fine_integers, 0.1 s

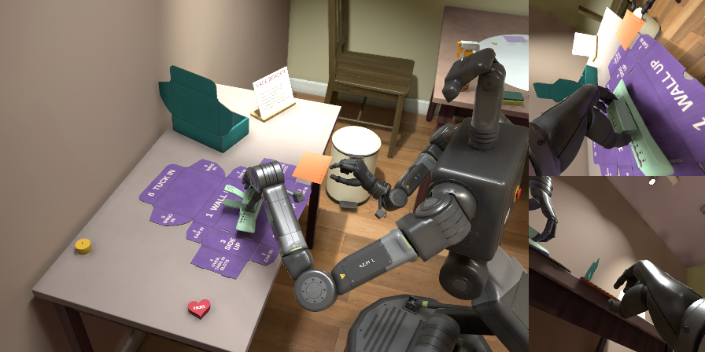R 463 -93 801, 96 20 -19, 18 4 98, 13, tips 15 27 124, 16 66 125, 6 44 74, -10 40 66, -22 39 60. L 572 234 869, 40 14 -91, -32 95 1, 64, tips 16 -7 124, 21 -86 125, 5 -86 125, -12 -81 122, -27 -82 109. Base. Camera -39 1136 1861, 41 -65 -64, -84 -55 2
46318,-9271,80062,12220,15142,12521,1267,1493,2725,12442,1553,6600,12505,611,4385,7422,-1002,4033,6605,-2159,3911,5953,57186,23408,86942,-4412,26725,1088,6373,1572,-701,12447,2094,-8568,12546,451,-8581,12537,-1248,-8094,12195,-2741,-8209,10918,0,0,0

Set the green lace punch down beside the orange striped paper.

47320,-9108,79972,12148,15052,12590,1273,1468,2728,12413,1534,6601,12587,602,4436,7425,-1009,4101,6602,-2182,3906,5963,56043,17440,86813,-3747,26822,763,4868,1572,-3500,12049,2002,-7170,12447,470,-7594,12346,-1192,-7755,12168,-2739,-8200,10918,-1,0,-1
